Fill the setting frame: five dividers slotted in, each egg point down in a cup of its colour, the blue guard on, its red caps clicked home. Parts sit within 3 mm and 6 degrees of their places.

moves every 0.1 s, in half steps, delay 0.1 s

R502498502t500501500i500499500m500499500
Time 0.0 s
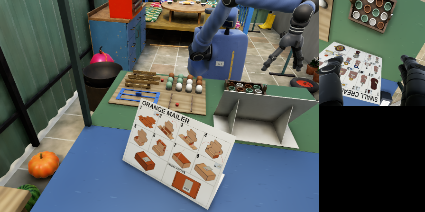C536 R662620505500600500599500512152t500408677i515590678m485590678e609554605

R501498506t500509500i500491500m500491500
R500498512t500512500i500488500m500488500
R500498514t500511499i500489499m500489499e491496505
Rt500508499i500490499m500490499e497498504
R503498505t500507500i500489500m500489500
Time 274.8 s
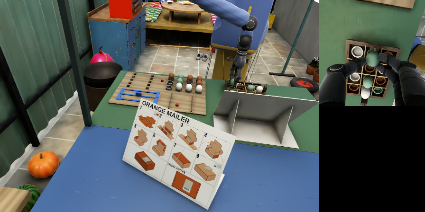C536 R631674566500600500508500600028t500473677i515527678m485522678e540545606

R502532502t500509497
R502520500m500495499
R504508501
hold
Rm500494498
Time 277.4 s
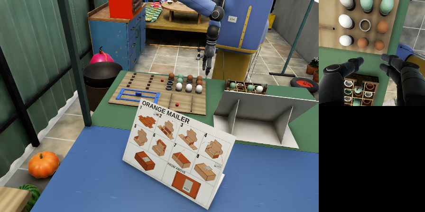C536 R581666586501600500508500600044t500466677i515533678m485533678e498541649

R416510538e450516578
R434518531e461520560
R454524520e473520540
R478524510
R493520505
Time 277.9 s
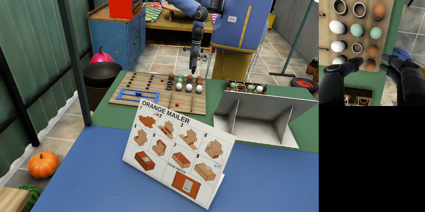C536 R562670594501600500508500600044t500466677i515533678m485533678e489545663

R502510502
hold
hold
hold
hold
R502506500
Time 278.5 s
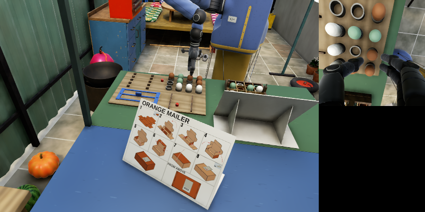C536 R562673594500600500508500600044t500466677i515533678m485533678e489546662

R502514500
R502524500
R504528501
R504530501
R504528501
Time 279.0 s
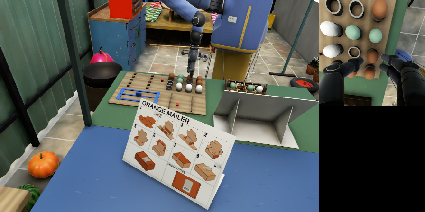C536 R562678594500600500508500600044t500466677i515533678m485533678e489549661

R502520500
R502512500
R502504500
hold
R502498502
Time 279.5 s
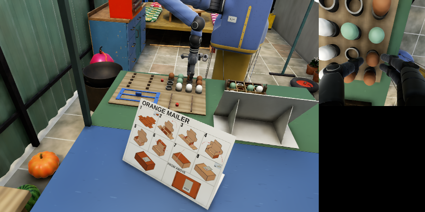C536 R562683594500600500508500600044t500466677i515533678m485533678e488553659

hold
Rt500505500i500495500m500496500
Rm500495500
Rt500505500i500494500m500495500
Rt500505500i500494500m500495500
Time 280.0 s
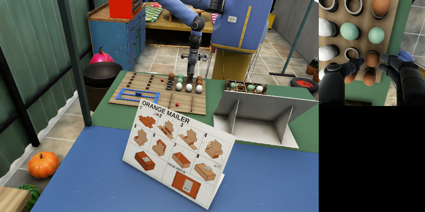C536 R562683594500600500508500600036t500470677i515529678m485529678e488553659

Rt500505500i500494500m500495500
Rt500501500i500499500m500495500
Rm500495500
Rt500502499i500497499m500499500
Rt500508498i500494498m500497499
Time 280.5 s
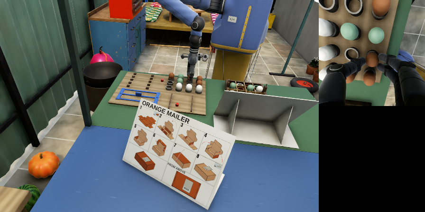C536 R562683594500600500508500600031t500472677i515527679m485524678e488553659

Rt500511497i500492498m500495498
R504496501i500492498m500494498
R504484501
R504466501e500482510
R504442501e501466518
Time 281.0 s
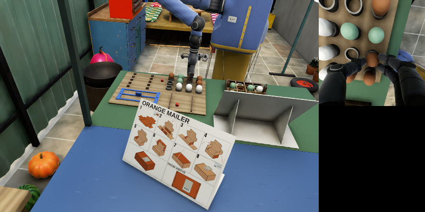C536 R562682594500600500508500600029t500474677i515526678m485524678e488552659

R508424499e502456521
R524412492t500510497i500491498m500493498e513450508
R546412484500498500500t500511496i500490497m500492497e524450488
R574432474t500513496i500489497m500491497e538458456
R591456465500496500500e549470431
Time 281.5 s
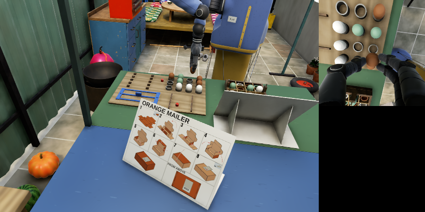C536 R566664592500600499508501600028t500474677i515526678m485524678e492540661

R602478461t500512496e555482418
R604492462e562490413
R606498462500498500500
R604498463500496500500
R604496463500496498500
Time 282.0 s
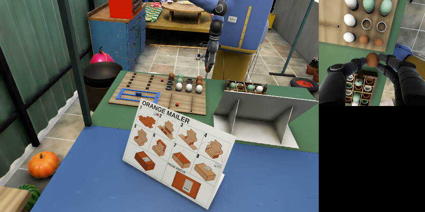C536 R591658583499600500506500600028t500474677i515526678m485524678e508534639

R604496463500496498500e570500425
R604496462e576498428
R606498462498498500500e577502430
R606498462498496500500e579506433
R604498462e580506437
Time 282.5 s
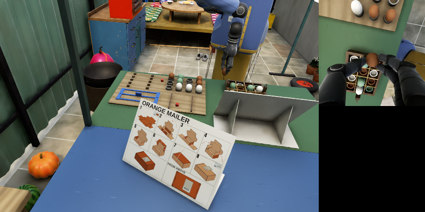C536 R621658572500600500503500600028t500474677i515526678m485524678e533533615

R598504464e575510442
R589510469500498498500e570516449
R569518476
R550526482498498500500
R526526492
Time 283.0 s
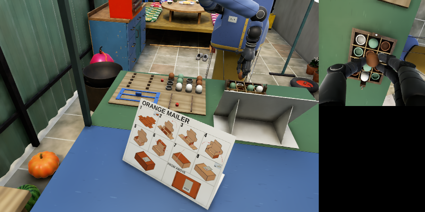C536 R643661564500600501501499600028t500474677i515526678m485524678e551536603

R511520498
R502510500
hold
hold
hold
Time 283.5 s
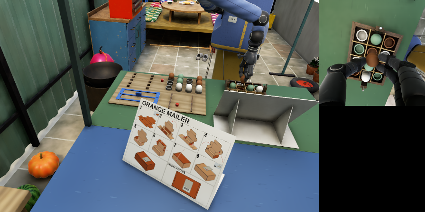C536 R645665563500600500500500600028t500474677i515526678m485524678e552539601

hold
R502508500
R502522500
R502538500
R502548500
R502548500
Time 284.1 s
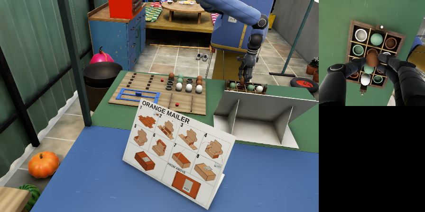C536 R645671563500600500500500600028t500474677i515526678m485524678e552542600

R504542501
R504532501e501520492
R502522502
hold
hold
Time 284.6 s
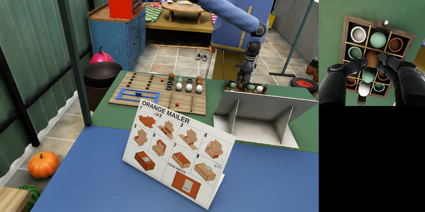C536 R645681563500600500500500600028t500474677i515526678m485524678e553548598

R502498500
hold
Rt500509497i500492498m500493498
Rt500503499i500497499m500498499
R502496500t500499500i500501500m500501500
Rt500498500i500502500m500502500
R502494500t500497500i500503500m500503500
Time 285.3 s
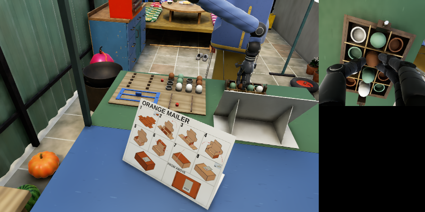C536 R645680563500600500500500600031t500473677i515527679m485525678e553549598

R504482503t500496500i500504500m500504500
R502464502t500494500i500506500m500507500
R489444504500496500500i500504500
R472432507500494500500
R441442512500488500500
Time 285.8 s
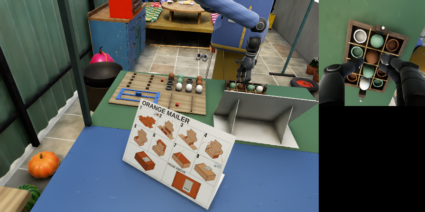C536 R642670564500600499498501600044t500466677i515533679m485532678e549542602

R412462517502484500500e427468556
R393482522502480500500e416478562
R389492521500480500500e416488564
R388498523500480500500e417496567
R391500521500482502500e421498567
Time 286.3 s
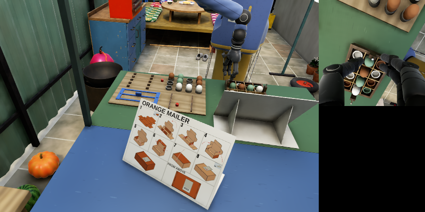C536 R615665568501600499481501598045t500466677i515533679m485533678e528536618

R391498521500482502500e425498570
R389496521500482502500e426498574
R388498523502480502500e430502575
R388498523502480502500e434504576
R391498521500480502500e438504576
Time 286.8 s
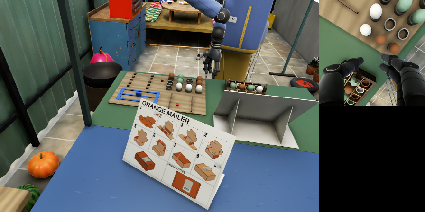C536 R585666573501600500464501593045t500466677i515533679m485533678e509536637

R391498521500482502500e439504579
R391498521500482502500e446506578
R391498521500482502500e450508576
R395502520500482502500e455508573
R403508519500482500500e463512562
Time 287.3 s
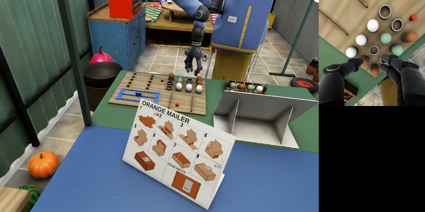C536 R559666578501600499450501587045t500466677i515533679m485533678e497536654

R422518517502486502500
R443524510500492502500
R473524505500496502500
R491520503
hold
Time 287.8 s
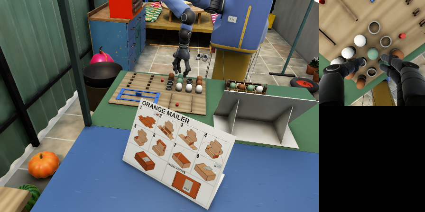C536 R543671581501600500443501582045t500466677i515533679m485533678e490540665

R504502501
hold
hold
hold
R502504500
R502514502
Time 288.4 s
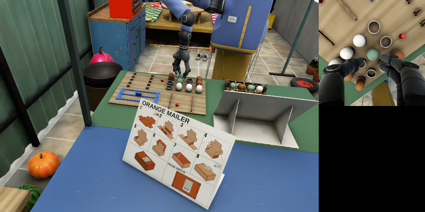C536 R543673581500600500443501582045t500466677i515533679m485533678e490541664

R502524502
R502530500
R502532500
R502528500e493534495
R502518500e487538502
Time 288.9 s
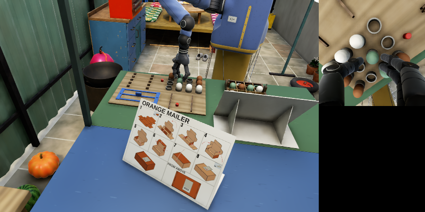C536 R543680581500600500443500582045t500466677i515533679m485533678e489545662

R502512502e487538504
R502504500
hold
hold
hold
hold
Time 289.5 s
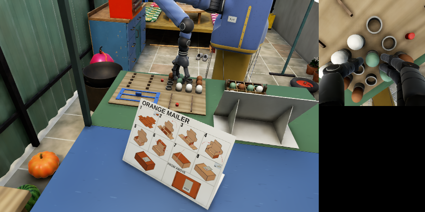C536 R543683581500600500443501582045t500466677i515533679m485533678e487551662

Rt500505500i500494500m500496500
Rt500506500m500495500
Ri500494500m500495500
Rt500506500i500493500m500495500
Rt500506500i500493500m500495500
Rt500501500i500499499m500495500
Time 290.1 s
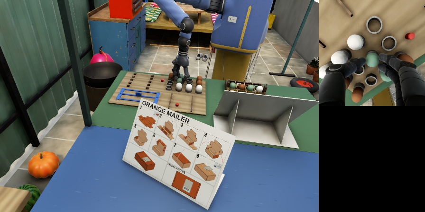C536 R543683581500600500443501582033t500472677i515527679m485527678e487551662

Rm500495500
Rt500504498i500495498m500499499
Rt500510497i500491498m500497499
Rt500512496i500490498m500495498
R504494503t500511497
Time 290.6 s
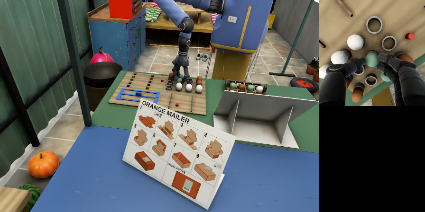C536 R543683581500600500443501582030t500473677i515526678m485524678e487551662

R504482503m500494498
R504464501
R504438501i500490497
R512416500
R535406498502498500500i500489497m500493498e516450501
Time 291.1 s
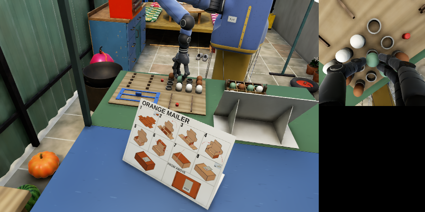C536 R543676581500600499443501582029t500474677i515526679m485524678e487548664

R563412497502496500500t500511497i500488497e525448484
R590436494502496500500t500513496m500492497e533460461
R609464493500496500500i500487496m500491497e538476444
R617486490500494500500e543488430
R619496491e545492427
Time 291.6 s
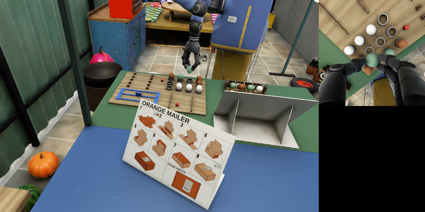C536 R560658580500600499441500580028t500474677i515526679m485524678e495536658

R619498493500496498500e550496425
R619498495500496498500e551496428
R619496493500496500500
R619496493500496500500t500512496i500488497m500493498
R621496491500496498500t500509497i500490497m500495498
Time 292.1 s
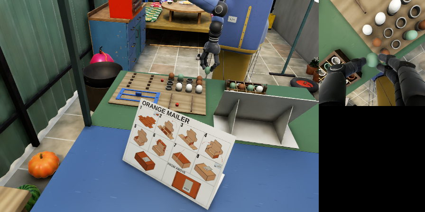C536 R590658578499600500437500578028t500474677i515526679m485524678e510533638

R619498493500496498500t500510497m500494498e567500429
R617498492500494498500e575496430
R619496493t500511497i500489497m500493498
R619496493500496500500
R619498493500496500500
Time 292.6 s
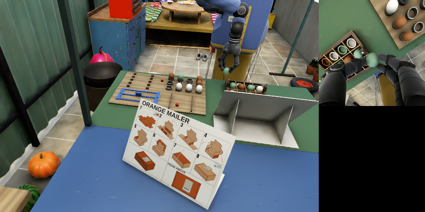C536 R621658576500600500434500575028t500474677i515526679m485524678e530531618

R619498493498494498500e587504442
R619498493498496498500e589502447
R617496492500496500500t500512496m500492498
R619498495500496500500t500513496i500488497
R615502494498496498500
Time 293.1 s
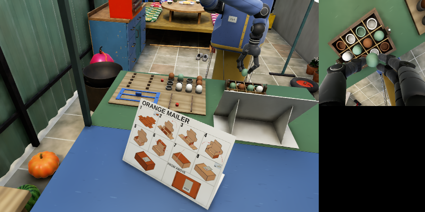C536 R654658574499600500431499573028t500474677i515526679m485524678e561532600

R605510492498496498500t500510497i500490497m500494498
R584518495e573518468
R562526497500498500500
R533528500
R512524500
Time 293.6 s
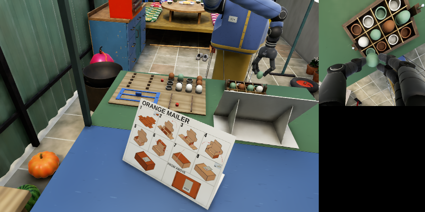C536 R676663572500600500429500571028t500474677i515526679m485524678e578536592

hold
R500502502
hold
hold
hold
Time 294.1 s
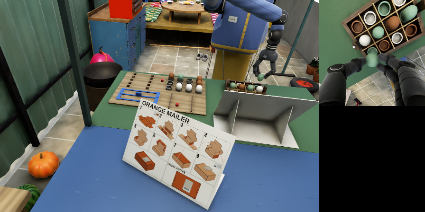C536 R677665572500600500429500571028t500474677i515526679m485524678e578538592

R500508500
R498522500
R498538500
R500546500
R502548500
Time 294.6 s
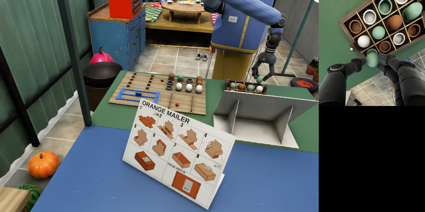C536 R676671572500600500429500571028t500474677i515526679m485524678e578541591

R502544500
R502534502
R502520500
R502508502
R502502502
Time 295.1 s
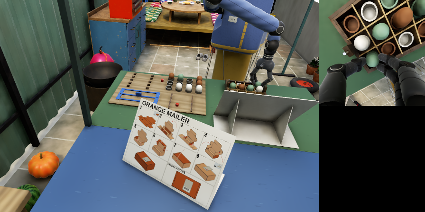C536 R676680572500600500429500571028t500474677i515526679m485524678e579548588

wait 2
Rt500505499i500495499m500497499
R502496502t500500501i500499500m500499500
Rt500499500i500502500m500502500
R502494500t500498500i500503500m500503500
R502482500t500497499i500504500m500504500
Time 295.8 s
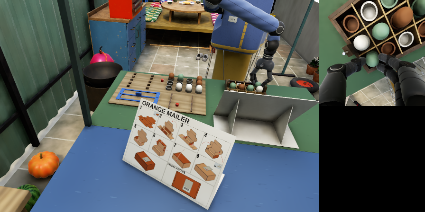C536 R676680572500600500429500571031t500472678i515527679m485524678e579548588

R500466502t500493499i500507499m500508500
R489446502t500494499i500505499m500506500e483460517
R473434501i500502499
R440442504500502500500t500499500
R411462507
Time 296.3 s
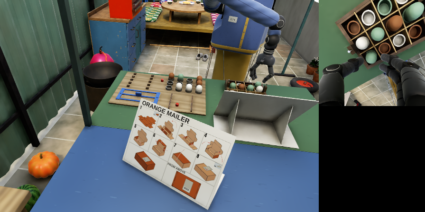C536 R673670572500600500429500571045t500466677i515533678m485532678e576541592

R393480506500502500500
R389492507500504500500
R389498507e404494548
R389498505e410494551
R391498505502502502500e411496553
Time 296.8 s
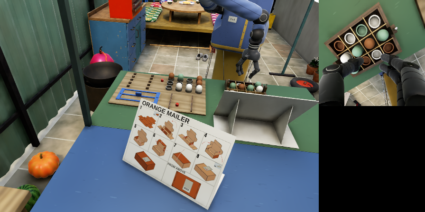C536 R644665573501600499431501572045t500466677i515533678m485533678e546536606

R391500507502504502500e411502555
R391498507e412502560
R389498505500504502500e414502564
R389498505e419502567
R391498505500504500500e425502568
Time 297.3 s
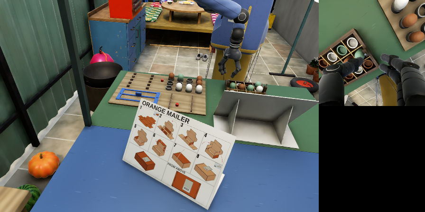C536 R614666574501600499433501574045t500466677i515533678m485533678e524536622

R391498505
R391498507500504502500
R397504506
R406508506502502502500
R426518503e462514540
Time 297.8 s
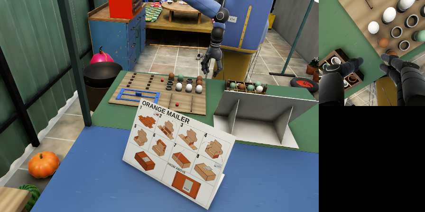C536 R586666575501600499435501576045t500466677i515533678m485533678e506538639

R449524501500502502500e473518526
R473524501e486518510
R491520503e494516501
hold
hold
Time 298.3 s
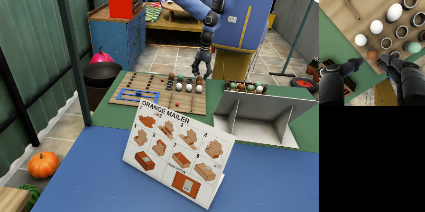C536 R576672575500600500436500577045t500466677i515533678m485533678e503541642

R502496500
hold
hold
hold
R504506501
R504514501
